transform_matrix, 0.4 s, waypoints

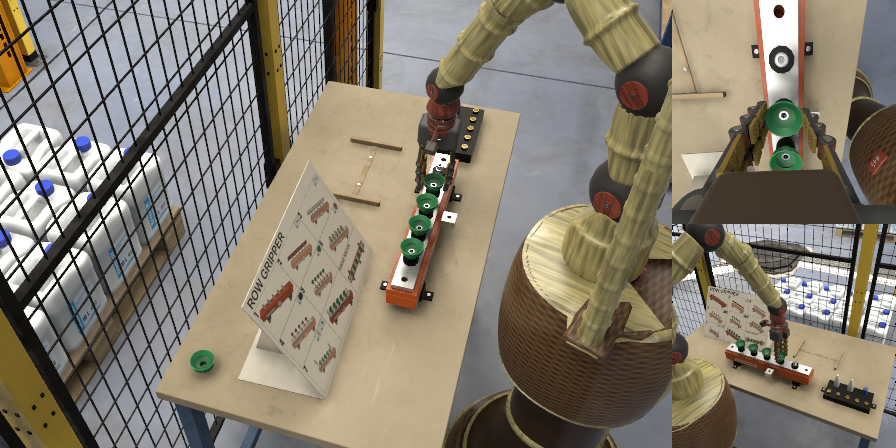R 469 -83 955, 1 0 -100, -94 -34 -1, 47. Base. Camera -142 1054 2136, 44 -54 -72, -79 -61 -2
matrix: 0.336 -0.942 0.008 0.469 -0.942 -0.336 0.001 -0.083 0.002 -0.008 -1.000 0.955; gripper: 0.047
base: 0.000 0.000 0.000

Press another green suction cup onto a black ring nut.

matrix: 0.336 -0.942 0.007 0.470 -0.942 -0.336 0.000 -0.084 0.002 -0.006 -1.000 0.958; gripper: 0.065
